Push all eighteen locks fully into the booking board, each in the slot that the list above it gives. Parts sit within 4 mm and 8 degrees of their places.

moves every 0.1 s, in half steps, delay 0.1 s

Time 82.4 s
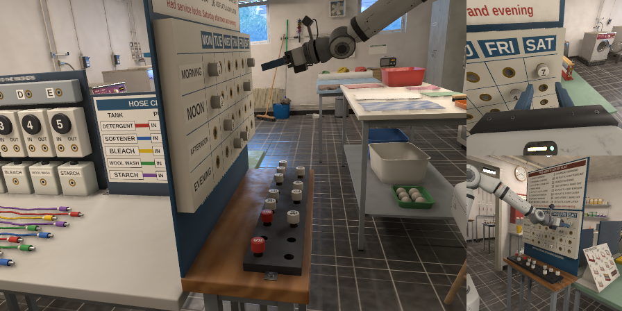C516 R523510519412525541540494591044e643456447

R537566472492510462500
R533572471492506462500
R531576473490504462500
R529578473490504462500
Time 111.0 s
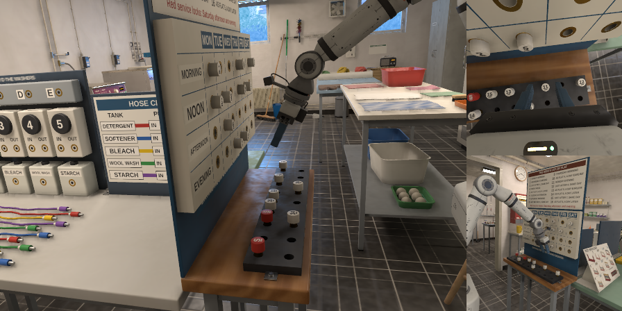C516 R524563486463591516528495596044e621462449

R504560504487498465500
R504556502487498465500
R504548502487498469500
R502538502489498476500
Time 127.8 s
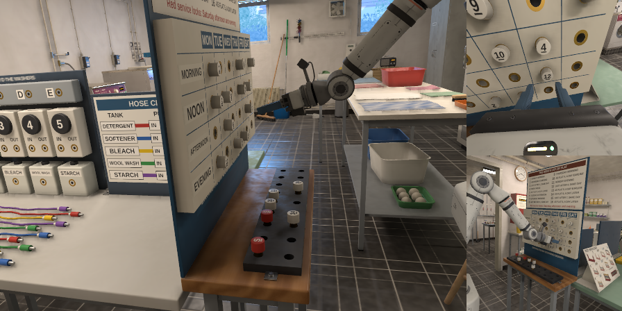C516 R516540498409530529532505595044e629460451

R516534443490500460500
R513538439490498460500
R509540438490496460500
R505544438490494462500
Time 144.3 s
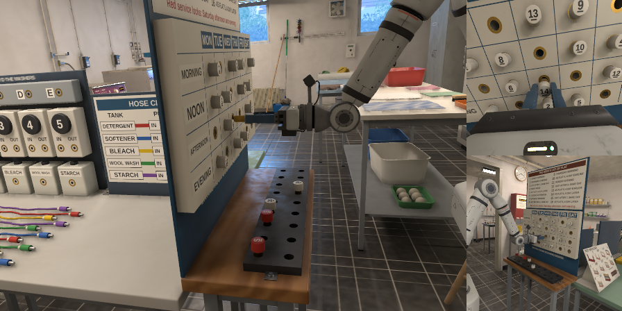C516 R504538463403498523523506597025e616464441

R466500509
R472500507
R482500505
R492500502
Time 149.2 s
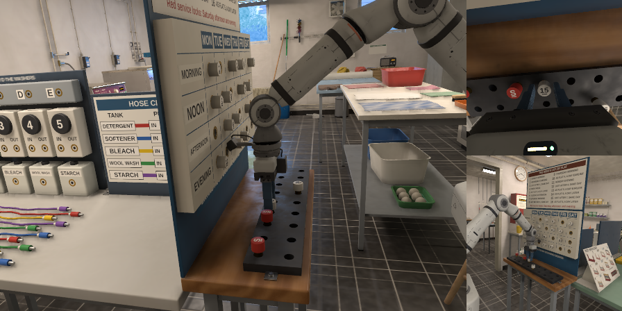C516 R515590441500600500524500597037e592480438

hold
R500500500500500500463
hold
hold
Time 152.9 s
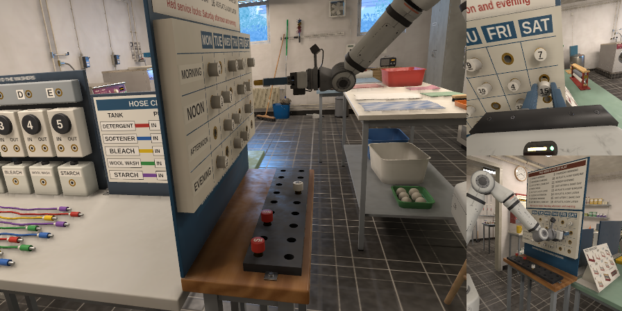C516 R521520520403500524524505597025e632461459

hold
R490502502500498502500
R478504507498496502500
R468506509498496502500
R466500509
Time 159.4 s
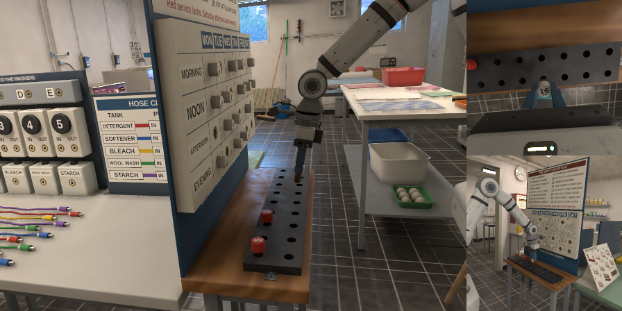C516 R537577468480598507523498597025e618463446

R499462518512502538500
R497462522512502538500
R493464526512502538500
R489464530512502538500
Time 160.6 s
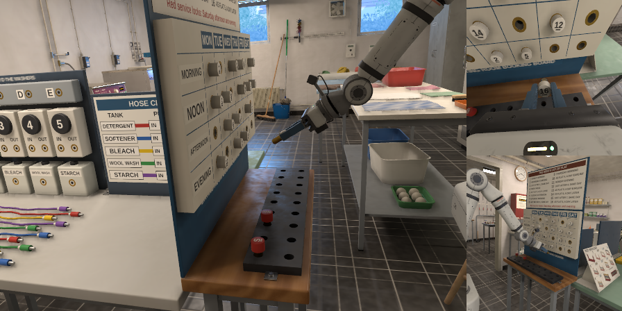C516 R529556488418550528530497595025e634457446

R468482543508498540500
R468488539506498540500
R465492535506498538500
R469496527506496536500
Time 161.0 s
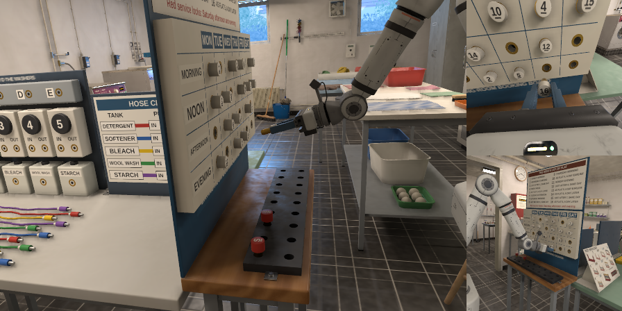C516 R522553497407524528529501596025e625462454

R473498521503494532500
R481500515501494526500
R486502509501496518500
R492502504503498512500
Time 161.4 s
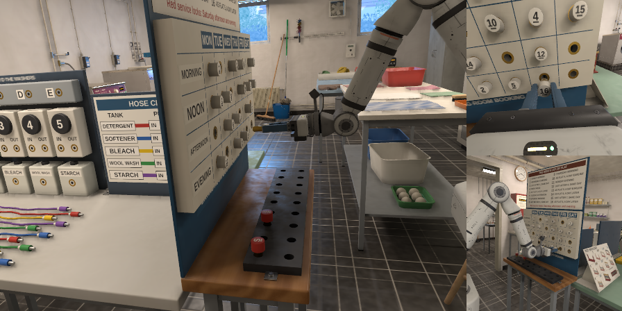C516 R517553501403505525525505597025e614469462

hold
R498500500500500504500
hold
R500500500
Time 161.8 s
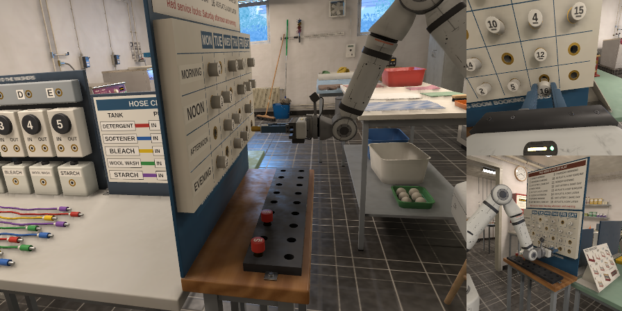C516 R516553501403500524524505597025e611471464

hold
hold
hold
R490502502498498500500
R478504507498496502500
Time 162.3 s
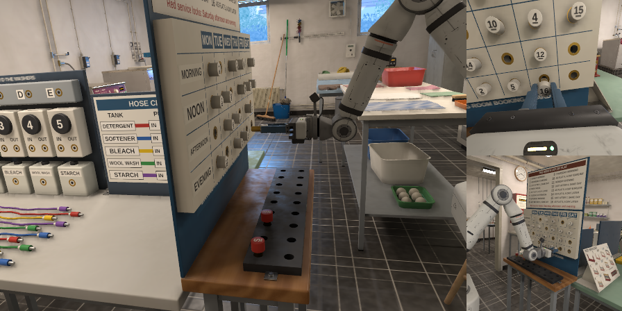C516 R516553501403500524524505597025e611472464

R470504509
R466500509
R466498507
R466500509
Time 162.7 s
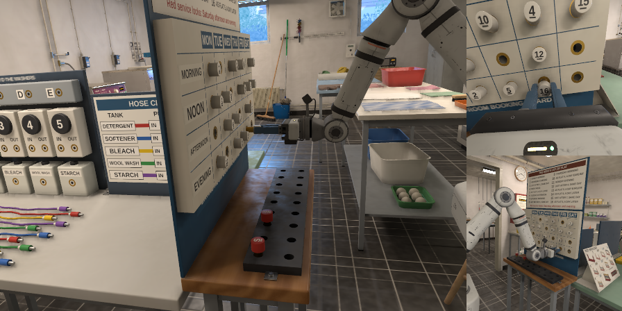C516 R510554503403499523523506597025e608474466

R472500509
R482500507
R492500504
hold
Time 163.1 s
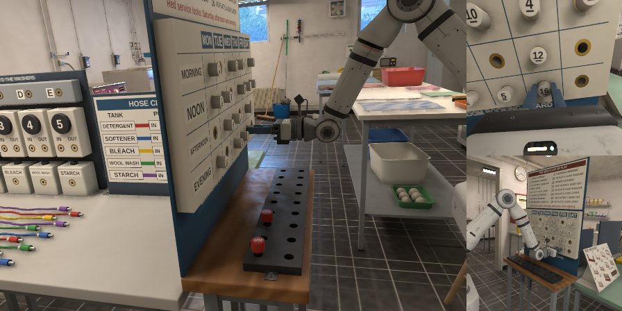C516 R506554504402499522522506597025e606476466

hold
R496500502500500500512
hold
hold
hold
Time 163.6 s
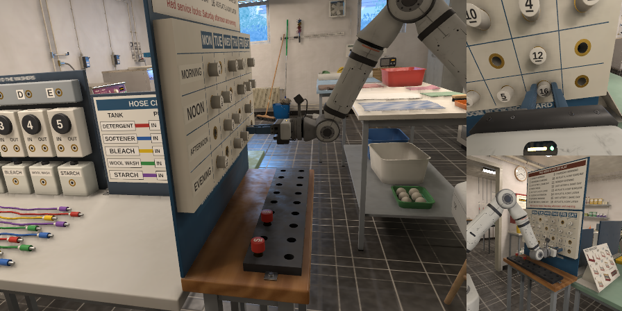C516 R505554504402499522522506597033e606476466

hold
hold
R510500498498502494507
R524498495493506484500
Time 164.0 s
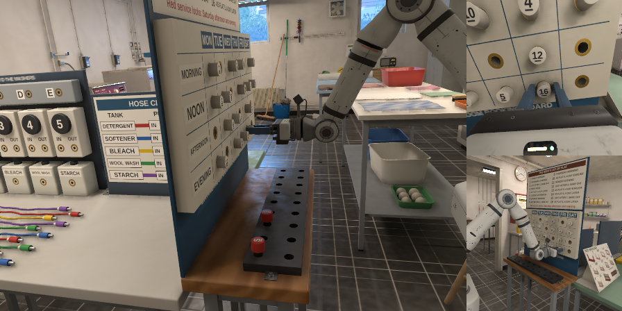C516 R505554504403500522522506597042e605476467

R537496486489508474500
R541498480485510469500
R537504466485508465500
R528504449484504463500
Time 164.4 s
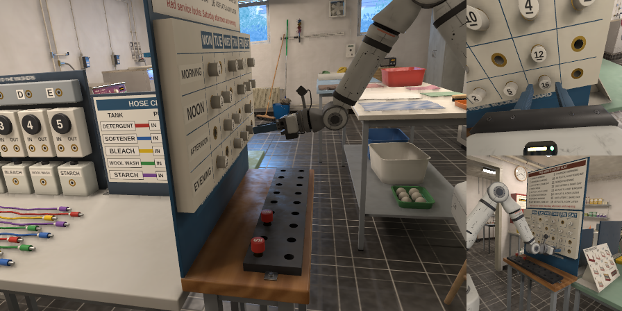C516 R512554501406519527529510595044e614469461

R519506425482500463500
R510508405482496463500
R503512392485494465500
R497512386487490467500
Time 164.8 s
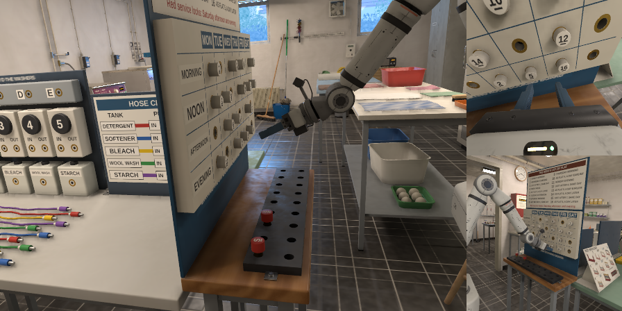C516 R515556485414545523532513594044e624461450

R495514382489488466500
R491514382491488468500
R489516382491488470500
R487518382491486470500
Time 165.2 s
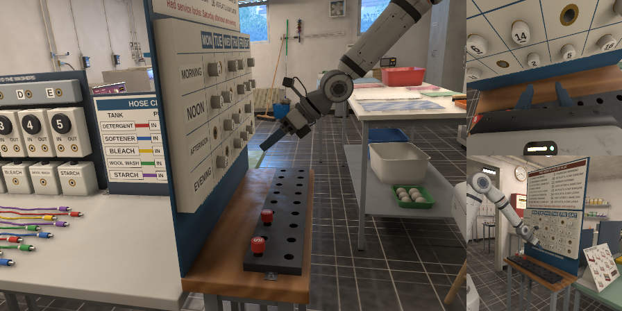C516 R514558462425565513528513595044e627459442

R487520382493488470500
R485522381495488470500
R483522381495488470500
R483524385495488468500
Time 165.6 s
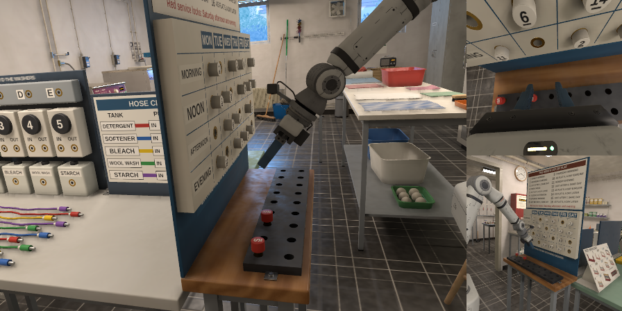C516 R511562438440580504523512597044e623461436

R483526389497490468500
R483530389497492466500
R484532393498494464500
R484536401498496462500
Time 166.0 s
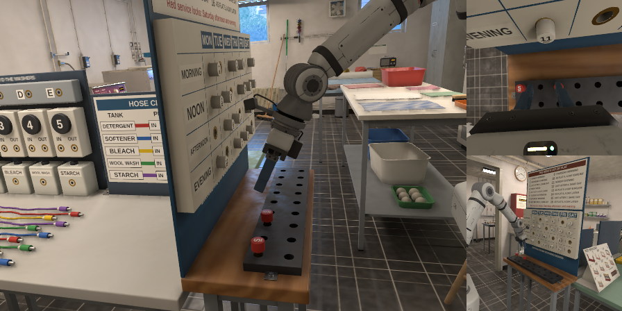C516 R507568415460592499519509598044e612466428

R484540413498498462500
R487544428500500462500
R492540450500502464500
R495534472501506470500
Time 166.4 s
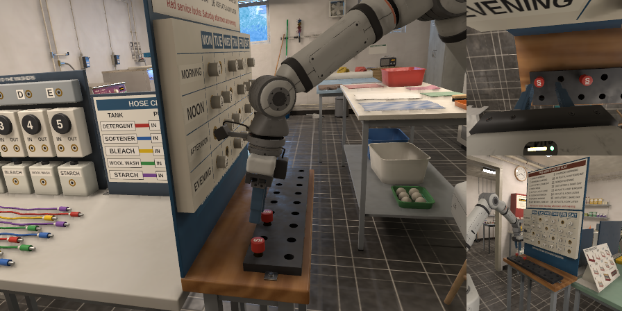C516 R504576399486599499521504598044e597478420

R497524488501506478500
R500514496501502488500
R500506498500500494500
hold
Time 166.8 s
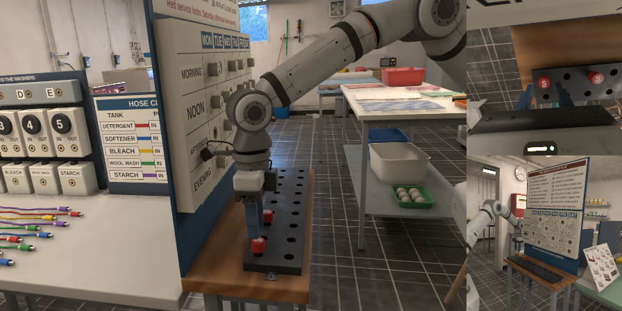C516 R504581396500600500524500597044e588487417

hold
R502524500
R504548498500500500493
R504552498
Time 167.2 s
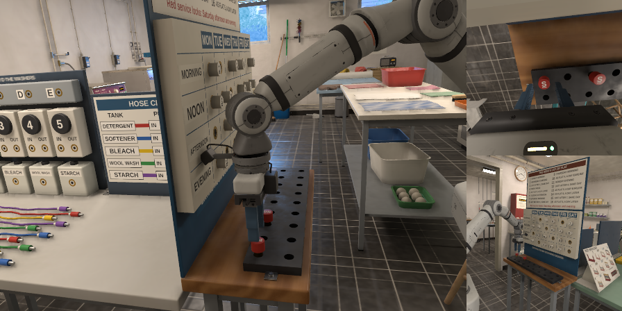C516 R504584396500600500524500597044e587488417

R502536498
R502516500
hold
hold
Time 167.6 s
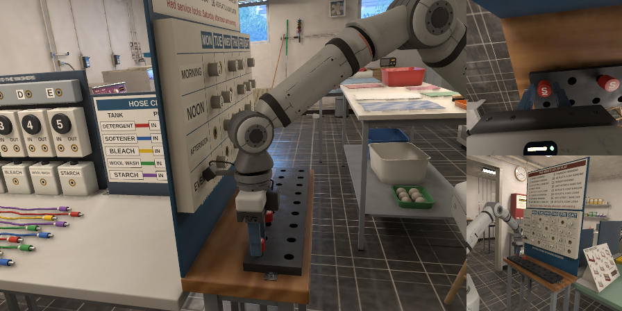C516 R504591395500600500524500597037e585490416

R500500500500500502463
hold
hold
hold
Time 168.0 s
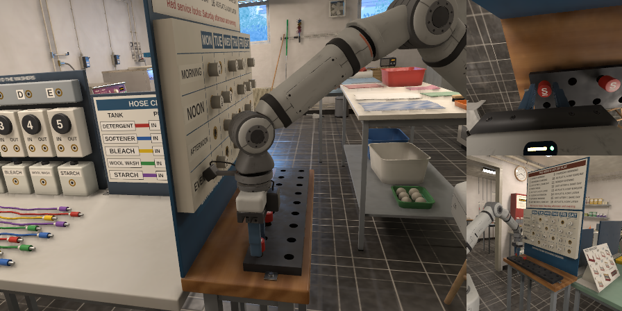C516 R504591395500600500524500597029e585490416

hold
hold
R500494502
R500470500
R500444502500500502500
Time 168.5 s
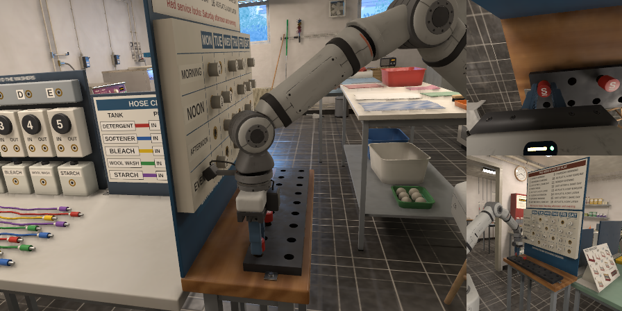C516 R504590396500600500524500597025e585490416

R506436510501496514500
R513444521501492528500
R520448541502492536500
R520446559502496538500
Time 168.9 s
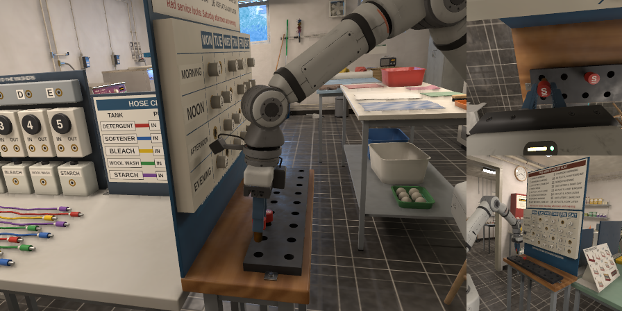C516 R506578398487599500520502598025e593481418

R521446579502498538500
R524446591502500538500
R524450597502502536500
R522452601501506532500
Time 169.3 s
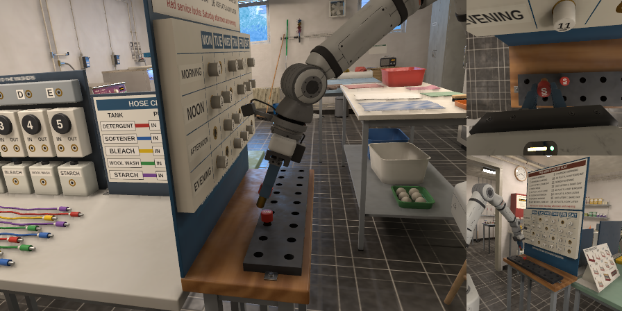C516 R511567415461592501518507598025e610467426

R520456603503508530500
R520458605503508530500
R522460605505508530500
R521462607505510530500
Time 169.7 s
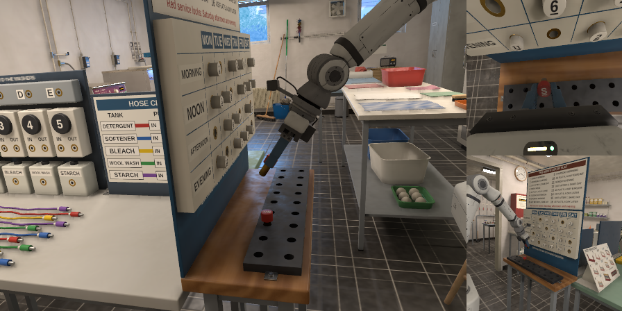C516 R515559436442581504520510597025e625460433

R519462607505510530500
R517464609505512528500
R517464611507512528500
R517464615507512528500
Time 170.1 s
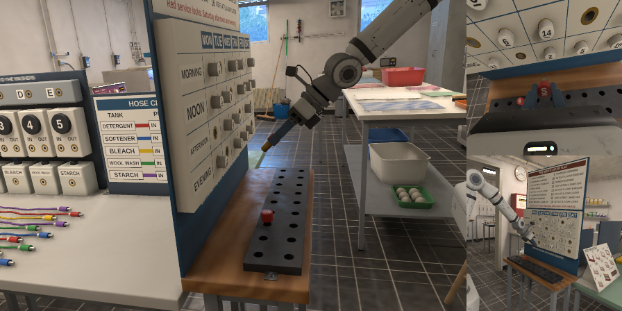C516 R519551457427567512525511596025e635457438

R515464617509512530500
R513466618509512528500
R511468618511510528500
R511470616511510530500
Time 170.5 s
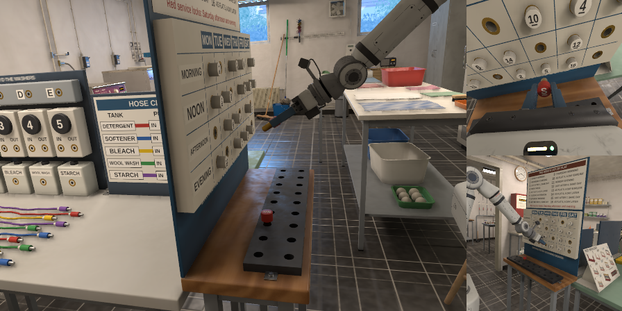C516 R522545480417551521530511595025e639456442

R509472616513508531500
R505474614515506531500
R501476610515504533500
R496480602515500535500
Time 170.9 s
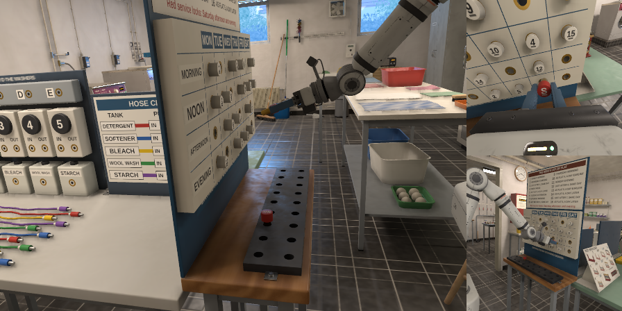C516 R524539504409530528532508594025e636458450

R493486580513496531500
R490494558511494528500
R489496534509494522500
R491500518507494516500
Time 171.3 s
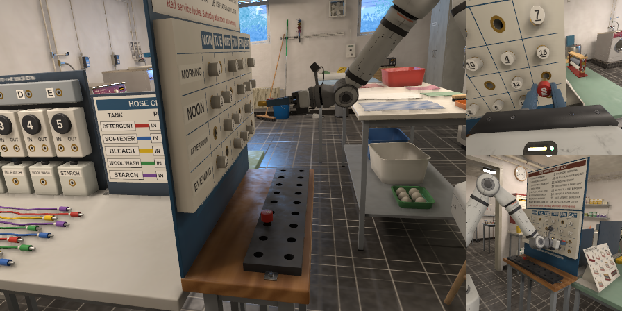C516 R523537519404507527528506596025e628463462

R494500508504496510500
R496502502502496506500
R498500500502498504500
hold
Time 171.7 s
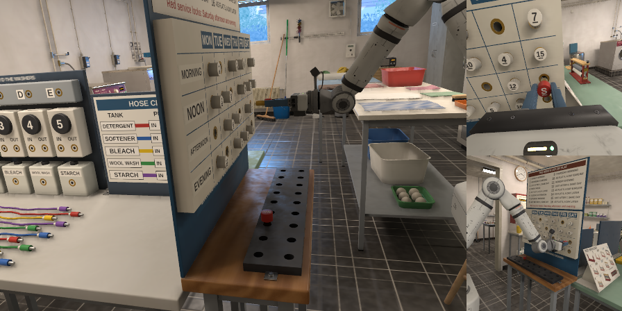C516 R521537520403500524524505597025e624466467

hold
R486504503498498502500
R472506507498494504500
R462506510500496504500
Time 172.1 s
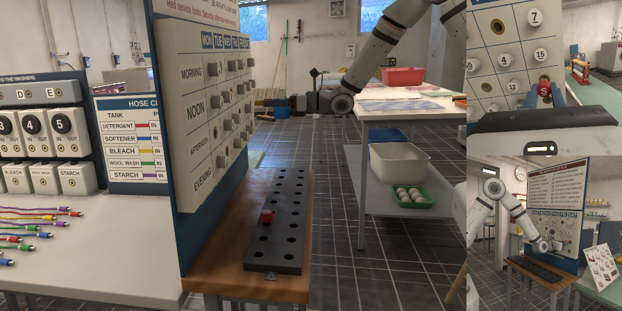C516 R520537521403499523523506597025e623467467

R464500509
R466498507
R468500509
R474500507
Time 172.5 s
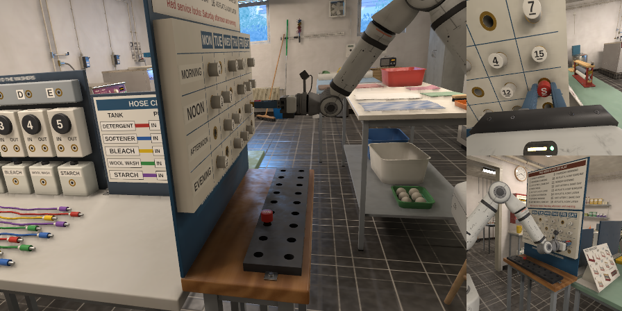C516 R512538523402498522522506597025e618470470

R482500505
hold
hold
R494500502500500500512
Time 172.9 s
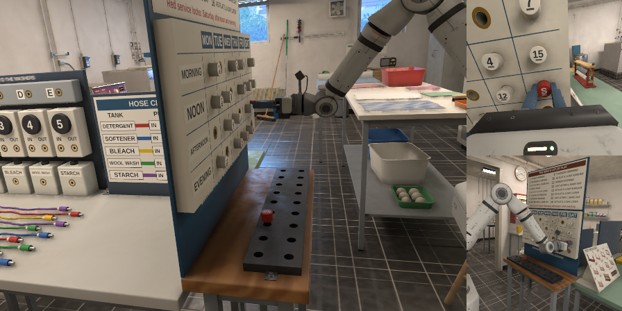C516 R510538523402498522522506597025e616471471

hold
hold
hold
R500502502500500498507
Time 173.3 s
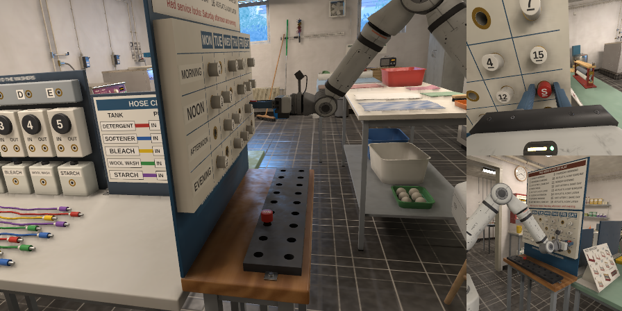C516 R509538523402498522522506597037e616471471

R516502497496506490500
R534500491493512478500
R545498478491516470500
R543504468489518466500
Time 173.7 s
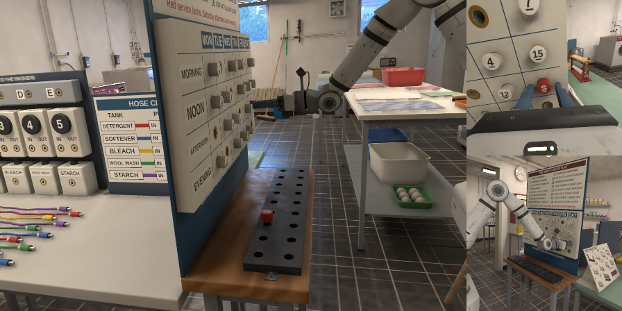C516 R513538522404508527528506596044e619468467

R530514451486514463500
R521518427486508461500
R514522403486504461500
R509530390486500461500
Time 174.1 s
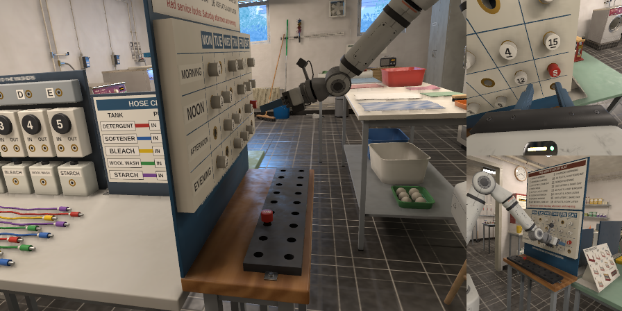C516 R519541511412534533538506592044e629461455

R501536382486494463500
R497538382487492465500
R493538382487490465500
R491538380489488464500
